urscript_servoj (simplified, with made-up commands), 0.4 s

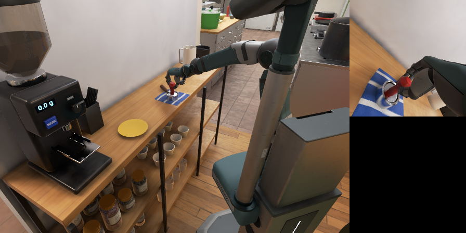R joints -23 7 111 4 -9, 596 243 65, 38 6 -92, 80 49 36, 29, tips 15 23 124, 21 68 125, 4 67 125. Torso joints 490. Camera -408 518 554, 80 -23 -56, -28 -96 0
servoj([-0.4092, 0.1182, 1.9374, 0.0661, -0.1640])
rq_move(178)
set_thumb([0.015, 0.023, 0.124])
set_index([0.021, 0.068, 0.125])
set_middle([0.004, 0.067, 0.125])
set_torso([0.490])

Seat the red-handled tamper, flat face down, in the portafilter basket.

servoj([-0.4099, 0.1205, 1.9364, 0.0670, -0.1633])
rq_move(215)
set_thumb([0.015, 0.030, 0.123])
set_index([0.021, 0.064, 0.124])
set_middle([0.004, 0.066, 0.124])
